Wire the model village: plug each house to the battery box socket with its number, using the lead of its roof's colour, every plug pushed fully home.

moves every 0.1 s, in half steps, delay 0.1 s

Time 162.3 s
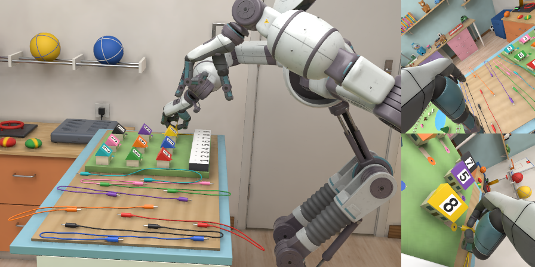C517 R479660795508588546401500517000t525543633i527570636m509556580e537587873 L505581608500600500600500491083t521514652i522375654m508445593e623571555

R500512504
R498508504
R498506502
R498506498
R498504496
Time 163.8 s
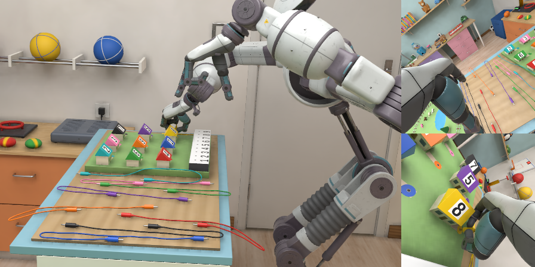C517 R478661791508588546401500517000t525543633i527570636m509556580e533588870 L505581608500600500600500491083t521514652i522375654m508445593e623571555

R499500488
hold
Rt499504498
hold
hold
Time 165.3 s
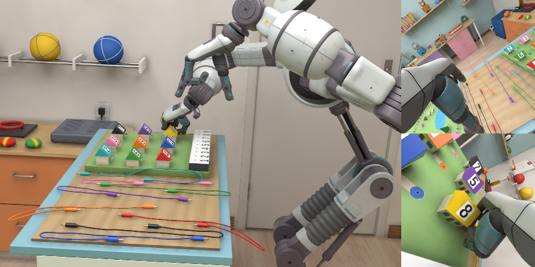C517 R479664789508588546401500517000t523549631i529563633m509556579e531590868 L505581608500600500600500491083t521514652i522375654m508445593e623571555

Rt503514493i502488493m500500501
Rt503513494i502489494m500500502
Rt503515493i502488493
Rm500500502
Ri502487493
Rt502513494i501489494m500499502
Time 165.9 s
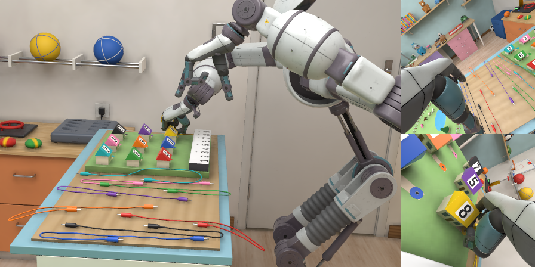C517 R479663789508588546401500517000t524549632i529562634m509556581e531590868 L505581608500600500600500491083t521514652i522375654m508445593e623571555

Rt502504497i500499497m500499505
Rt501495500i499510501m500499509
Rt501491501i497514502m500499509
Rt500492502m500500507
Ri498508501
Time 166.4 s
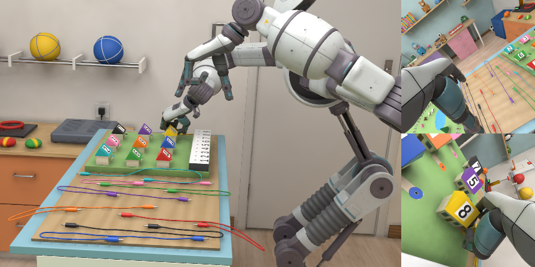C517 R478663789508588546401500517002t524542633i527574635m509554591e531590869 L505581608500600500600500491083t521514652i522375654m508445593e623571555

Ri500503500
Ri500501500
Ri500499500m500501502
hold
R500494502
R500482502
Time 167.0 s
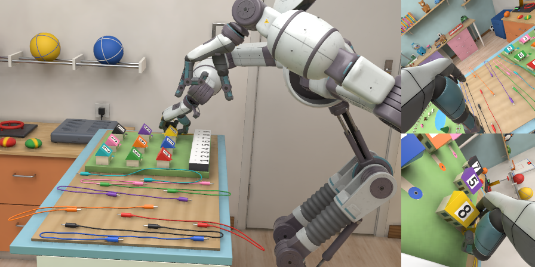C517 R478663789508588546401500517005t524540633i526576635m509555593e531590869 L505581608500600500600500491083t521514652i522375654m508445593e623571555

R502474504e502480504
R502470504
R502476504
Rm500500499
R500498500
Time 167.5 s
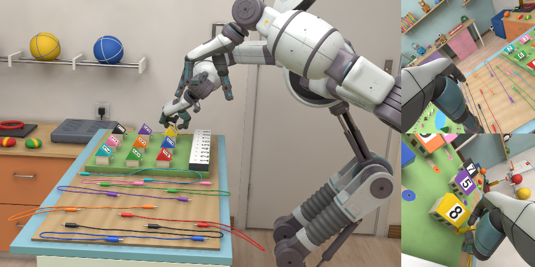C517 R478657790508588546401500517005t524540633i526576635m509555594e532586870 L505581608500600500600500491083t521514652i522375654m508445593e623571555

hold
hold
hold
R500496504t500504500i500497500
R499492508t500505500i500495500
R499494508t500505500
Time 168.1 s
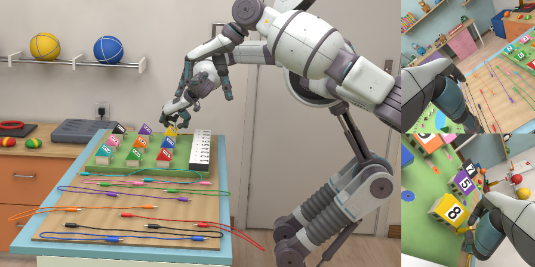C517 R478656791508588546401500517002t524542633i527575635m509555593e533586870 L505581608500600500600500491083t521514652i522375654m508445593e623571555

Rt500504500i500495500
Rt500503500i500495500
R500502500t500503500i500495500
Rt500504500i500495500
R500504500t500504500i500497500
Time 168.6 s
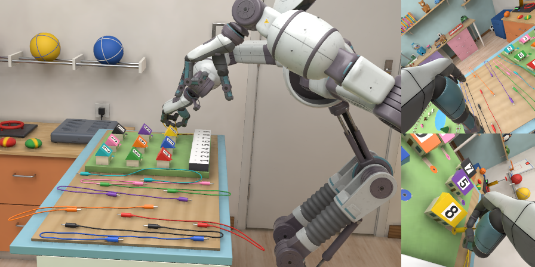C517 R478656791508588546401500517000t524547634i527567636m509555593e533586871 L505581608500600500600500491083t521514652i522375654m508445593e623571555

R502508498t501502498i501497498
R502516496t502509495i502491495m500500497
R502518496t503514492i503485491m500499496
R502520498t503517491i503484490
R504522500m500500496
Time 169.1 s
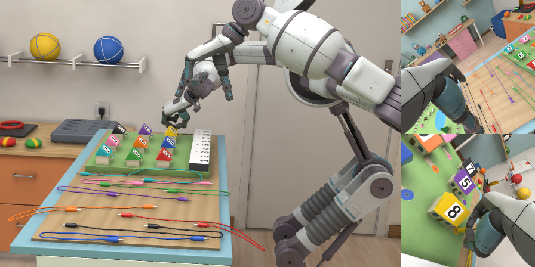C517 R478658791508588546401500517000t523547634i528567636m509554590e533587870 L505581608500600500600500491083t521514652i522375654m508445593e623571555

R504524502m500500496
R502528502m500500496
R504528502m500500496
hold
Rm500500496
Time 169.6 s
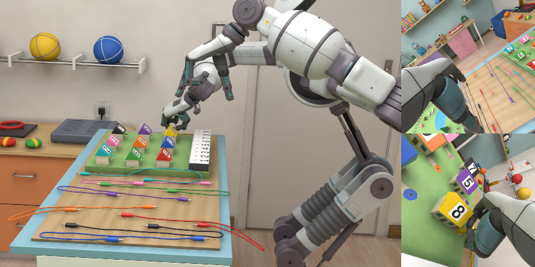C517 R478660790507588546401499517000t522547633i528569636m509554584e532588869 L505581608500600500600500491083t521514652i522375654m508445593e623571555

R503522506
Rm500500497
hold
R505524507m500501498
R505526507
R505528507
hold
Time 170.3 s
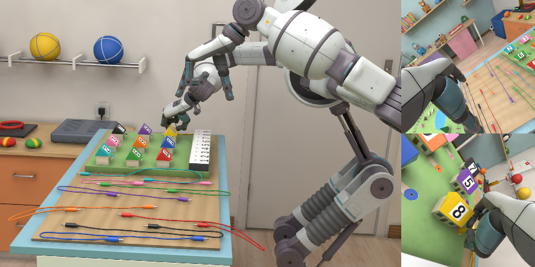C517 R478660790507588546401499517000t522547633i528569636m509555579e532589870 L506581608500600500600500491083t521514652i522375654m508445593e623571555

hold
R505516507t504514493i502485492m500500501e502498502
R505506507t504505496i501495496m500499506
R505504505t502494500i498505499m500501509
R504504502t501490501i496510500m500499512
R502498502t501489502i497511501m500500509
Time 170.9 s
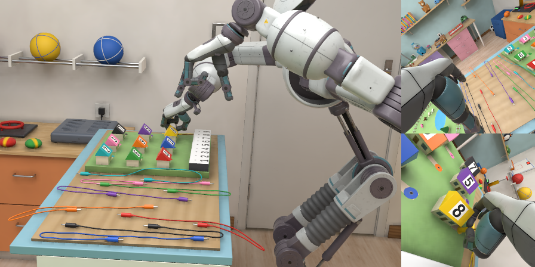C517 R479660790508588546401500517000t524544633i528572634m509555588e532588870 L505581608500600500600500491083t521514652i522375654m508445593e623571555

R500494502t500494500i497509501
R498490502i499503500
R498490500i500499500
hold
R500498500
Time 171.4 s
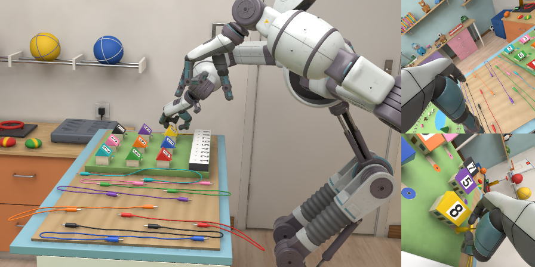C517 R479658791508588546401500517009t524537633i526579635m509555593e533587870 L505581608500600500600500491083t521514652i522375654m508445593e623571555

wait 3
R500500502t500503500i500497500
Rt500504500i500495500
hold
Rt500503500i501495500
Ri501495500
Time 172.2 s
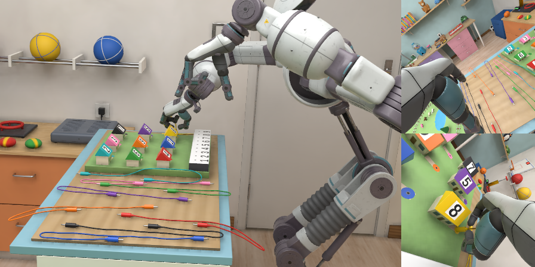C517 R479658791508588546401500517003t524541633i527574635m509555593e533587870 L505581608500600500600500491083t521514652i522375654m508445593e623571555

R500502500t500502500i501495500
Rt500503500i500495500
Rt500504500i500495500
R500502500t500504500i500498500
R500504500500498500500t500504500i500501499
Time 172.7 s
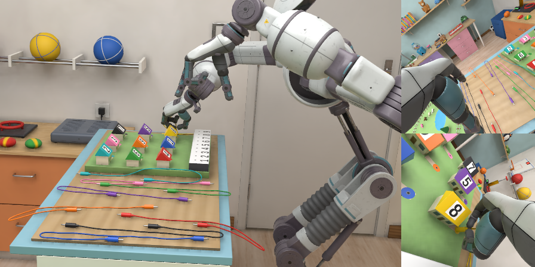C517 R479658791508588546401500517000t524545633i527568636m509555593e533587870 L505581608500600500600500491083t521514652i522375654m508445593e623571555

R502508500t500504500
R502512500t500504500i500501500
R502516500t500500501
R502518500t501503498i501495498m500500498
R502520502m500499496
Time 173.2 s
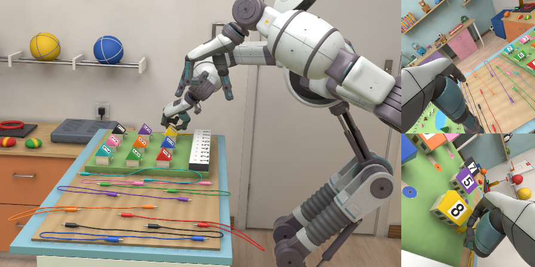C517 R479660791507588546401500516000t523548633i527570635m509555593e533588870 L505581608500600500600500491083t521514652i522375654m508445593e623571555

R504524502t501503498i500496499
Rm500500497
hold
R504520504502500498500
hold
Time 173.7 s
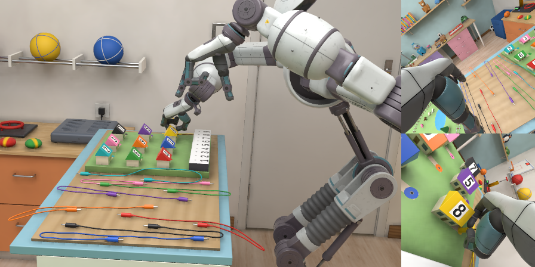C517 R479660790507588546401499516000t522547632i527570634m509555588e533589870 L505581608500600500600500491083t521514652i522375654m508445593e623571555

hold
R505524507e500502500
R505526507
hold
hold
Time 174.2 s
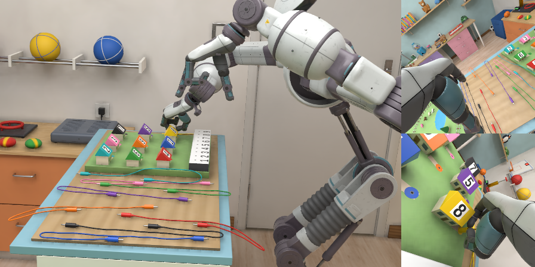C517 R479661790506588546401499516000t521547632i527570634m509555588e532588870 L505581608500600500600500491083t521514652i522375654m508445593e623571555

R505526507
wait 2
R505514507t503502501i500497501
R505506507t503497501i499503501m500500502
R505504507t503491502i499508502m500500503
R503502506t501489501i498510501
R502494502i498510502m500500503
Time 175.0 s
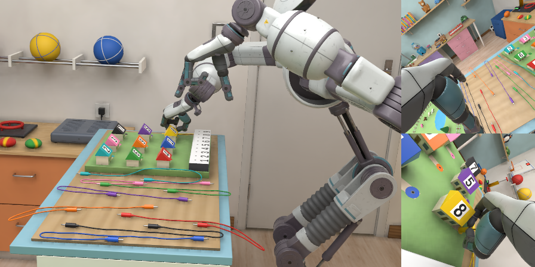C517 R479661791507588547401500516002t524542633i527575634m509554590e533588870 L505581608500600500600500491083t521514652i522375654m508445593e623571555

R499484494i499505500m500500503
R497472488i500501500
R498462486t500502500i500498500m500500501e490482497
R497450492496498500500i500498499m500500499e500472502
R498440498490496501500t501507498i501494498m500500497e518466518
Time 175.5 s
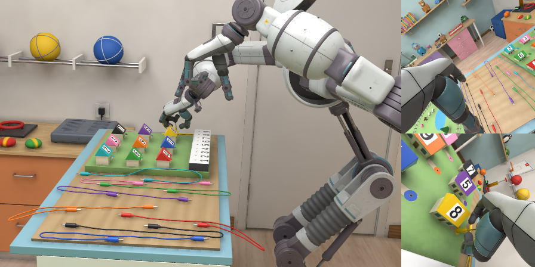C517 R479654789507588547401500516010t524537633i526580635m509554594e531585869 L505581608500600500600500491083t521514652i522375654m508445593e623571555

R495428511482492502500t500499500i500499500m500500499e549464542
R487426523473486503500t501503498i501496499m500500499e578462557
R471442545470484502500t500497501i500501501m500500501
R459468562466482502500t500501500i500498500
R449494575464482502500t499498501i499502501
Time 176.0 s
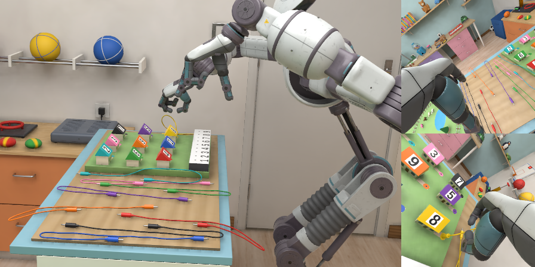C517 R475639794502595530400500506006t524539632i527577634m509554592e551577883 L505581608500600500600500491083t521514652i522375654m508445593e624571555

R449512577464482502500t500499501
R456538567466484500500
R466558552472486501500
R476570533480492502500e539514513
R486568518488496501500e517510506
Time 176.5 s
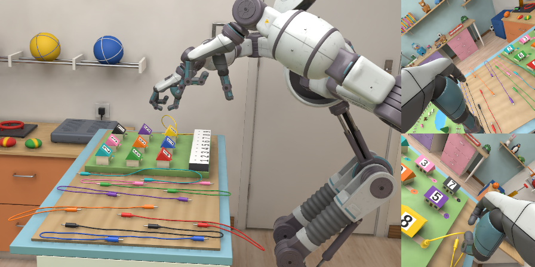C517 R464646808500600504400500492008t524538633i526578635m509554592e571580891 L505581608500600500600500491083t521514652i522375654m508445593e624571555

R495556509
R500542504
R500524502
hold
hold
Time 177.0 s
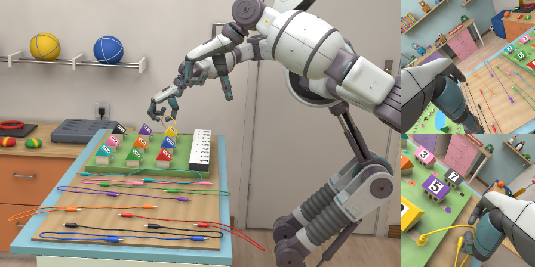C517 R463657810500600500400500491008t524538634i526578635m509554592e571582891 L505581608500600500600500491083t521514652i522375654m508445593e623571555

hold
R506516497
R511532493500498500500
R517550492500492500500
R517556492500488500500
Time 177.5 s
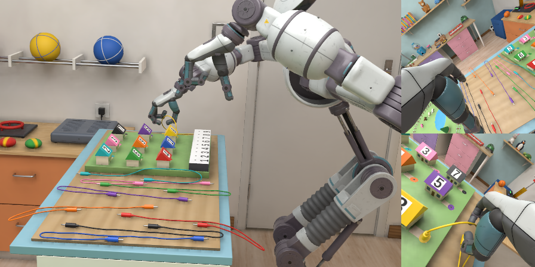C517 R464662809500600500401500489008t524538634i526578635m509554592e572583891 L505581608500600500600500491083t521514652i522375654m508445593e623571555

R513556495500488500500
R504548496
R500538500
R500528500
R500514500
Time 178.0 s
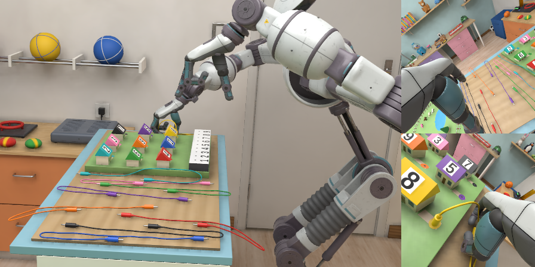C517 R466674808500600500401500483008t524538634i526578635m509554592e571587891 L505581608500600500600500491083t521514652i522375654m508445593e623571555

hold
hold
hold
Ri500500501
hold
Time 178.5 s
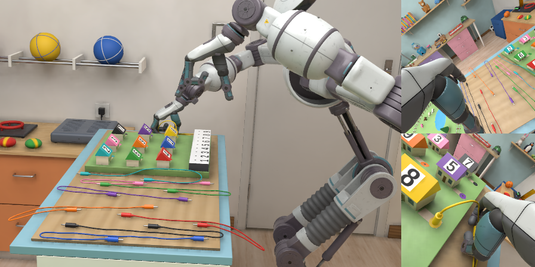C517 R466674808500600500401500483008t524538634i526578635m509554592e571588891 L505581608500600500600500491083t521514652i522375654m508445593e623571555

R500504500
R500508500
hold
hold
hold
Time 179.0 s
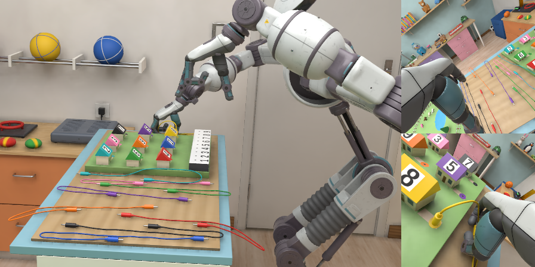C517 R466674808500600500401500484007t524538633i526577635m509554592e571588891 L505581608500600500600500491083t521514652i522375654m508445593e623571555

Ri500502502
hold
R502504500i499502502
R502502502
R499502508
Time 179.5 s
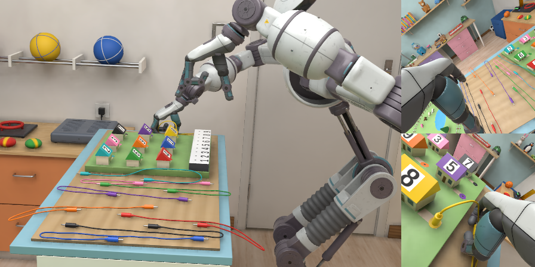C517 R466674808500600500401500483008t524538634i526578635m509554592e571588891 L505581608500600500600500491083t521514652i522375654m508445593e623571555

R496502516e505488505
R495502524500500500500
R495502528
R495504528
R497502526
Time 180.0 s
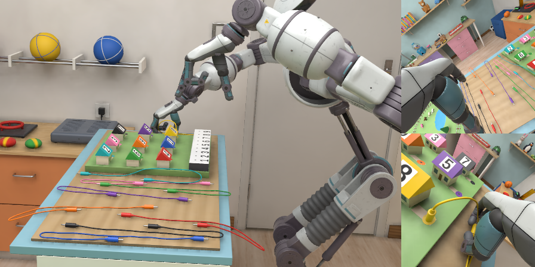C517 R465674813500600500401500483008t524538634i526578636m509554592e574586892 L505581608500600500600500491083t521514652i522375654m508445593e623571555

R498490514
R500474502
R499456490
R502446486i500499499
R502442486
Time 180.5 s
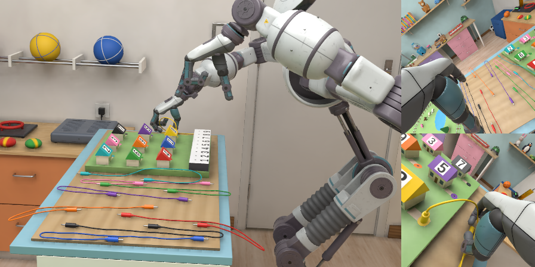C517 R465667813500600500401500483008t524538634i526579636m509554592e575584892 L505581608500600500600500491083t521514652i522375654m508445593e623571555

R501448488
R501466492
hold
hold
hold
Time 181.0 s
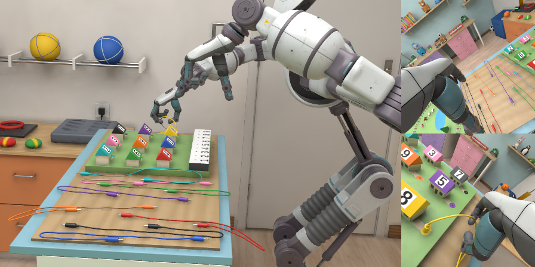C517 R466659811500600500401500483008t524538634i526578636m509554592e575582893 L505581608500600500600500491083t521514652i522375654m508445593e623571555

hold
R500484500498512500500
R500468500496524500500e500488502
R500460502496534500500
R500468502496536500500
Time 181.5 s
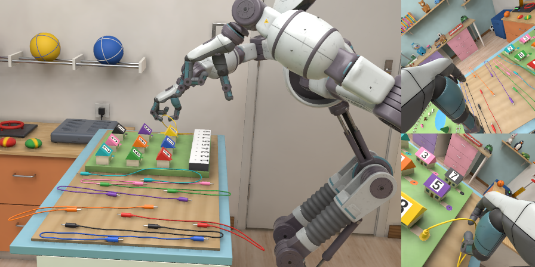C517 R466654811500600498400500497008t524538634i526578636m509554592e575581893 L505581608500600500600500491083t521514652i522375654m508445593e623571555

R502474500496538500500
R502476500496540500500
R502476500496540502500
R500476498496540502500
R502480498496538502500
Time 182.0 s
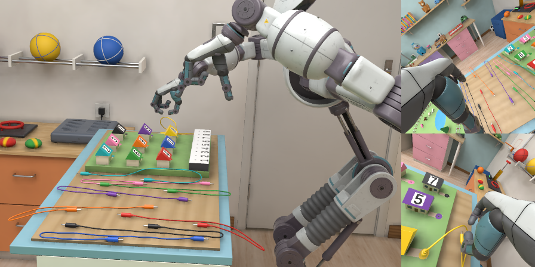C517 R466648811497600493405500532008t524538634i526578636m509554592e572581892 L505581608500600500600500491083t521514652i522375654m508445593e623571555

R502480498498538502500e471496491
R504482500498540502500e471494491
R504486500498540502500
R506500501496540502500
R506514501496538502500
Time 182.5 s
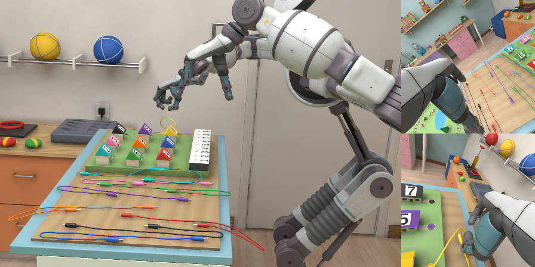C517 R467644811492599491422500562008t524538634i526578636m509554592e565581889 L505581608500600500600500491083t521514652i522375654m508445593e624571555

R506520501498538502500
R504522500498540502500
R504522500498540504500e462512481
R504522500500540504500
R504522500500538504500
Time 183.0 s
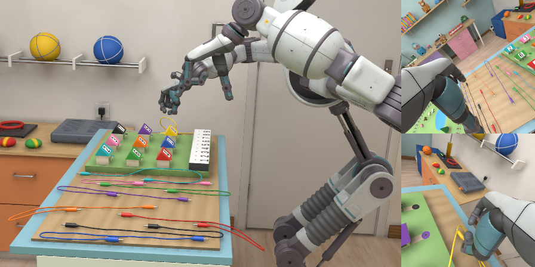C517 R468649812486599492447500585008t524538634i526578636m509554592e557585886 L505581608500600500600500491083t521514652i522375654m508445593e623571555

R506524499500538504500
R506524499500540504500
R506526499500540504500
R504530498500538504500
R506534501500538504500e470524478
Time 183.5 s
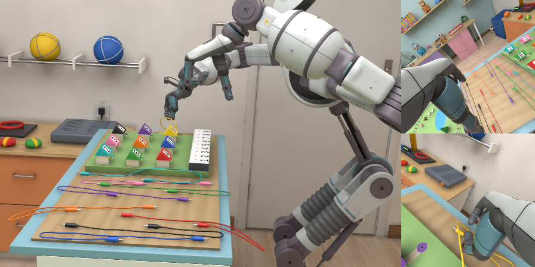C517 R469656812480598496479500598008t524538634i526578636m509554592e550592881 L505581608500600500600500491083t521514652i522375654m508445593e623571555

R506540501500530502500e476522481
R508546503500522502500e486526484
R508548503e495526489
R508538503e502518496
R504522502e502506498
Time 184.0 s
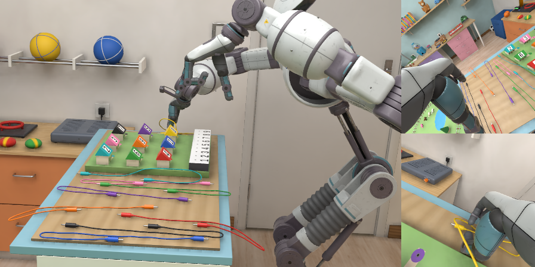C517 R471666812478597499496500600008t524538634i526578636m509554592e547598878 L505581608500600500600500491083t521514652i522375654m508445593e623571555

R502508500
hold
hold
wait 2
R489508507500502500500
R476516513
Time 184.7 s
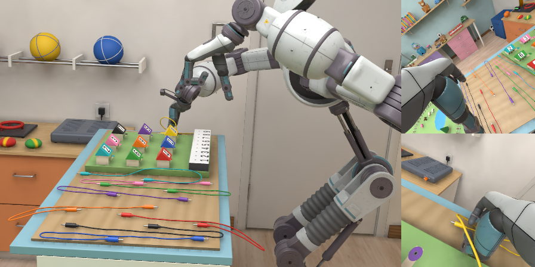C517 R471667812478597499495500600008t524538634i526578636m509554592e547598878 L505581608500600500600500491083t521514652i522375654m508445593e624571555

R472524517500504500500
R474526515500506500500
R483526510
R492522503
hold
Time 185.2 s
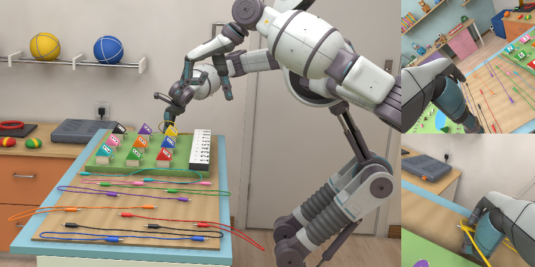C517 R465673816478598500499500600008t524538634i526578636m509554592e546601876 L505581608500600500600500491083t521514652i522375654m508445593e624571555

R500504500
hold
Rt500503500i501496500
Rt500505500i501495500
hold
